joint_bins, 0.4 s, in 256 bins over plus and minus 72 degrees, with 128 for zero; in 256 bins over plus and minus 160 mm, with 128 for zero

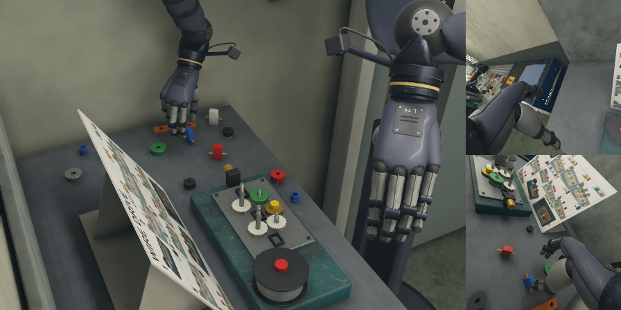R joints -10 92 -107 103 100 65 -8, 32 -517 955, 0 0 -100, 99 -13 0, 55, tips 15 12 125, 24 82 126, 7 82 126, -10 40 66, -21 39 59. L joints 94 7 -94 101 -123 89 -85, 503 -78 1239, 0 0 -100, -100 0 0, 96, tips 15 12 123, 21 -106 124, 4 -106 125, -13 -107 122, -28 -104 102. Torso joints 931. Camera 1074 -126 1739, -76 -20 -62, -26 97 0

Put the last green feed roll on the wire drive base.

131 126 133 115 136 118 147 145 128 128 128 128 128 128 128 128 128 128 128 128 128 128 128 128 128 128 128 128 128 128 255 128 128 128 128 128 128 128 128 128 128 128 128 128 128 128 128
